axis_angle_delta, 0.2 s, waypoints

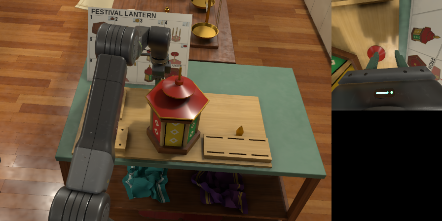R 724 184 70, 0 0 -100, 88 47 -1, 46. Base. Camera -237 -355 1039, 63 32 -71, 51 -86 6

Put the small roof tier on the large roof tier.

position: 0.0 0.0 0.0
base: 0.0 0.0 0.0
